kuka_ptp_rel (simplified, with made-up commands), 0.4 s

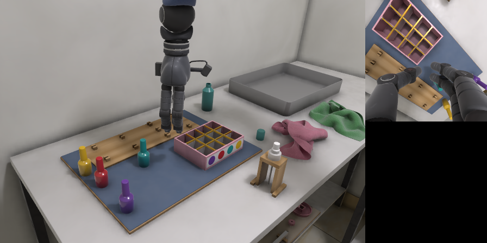R joints 111 10 -112 100 -67 21 29, 701 104 118, -6 3 -100, -87 49 7, 19, tips 0 -22 177, 15 20 178, -15 20 178. Torso joints 577. Camera 65 333 486, 82 -32 -48, -35 -93 3

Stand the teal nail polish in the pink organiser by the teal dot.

PTP_REL {A1 0.72, A2 -7.51, A3 -0.76, A4 -4.93, A5 1.17, A6 2.14, A7 -15.22}
GRIP(19.4)
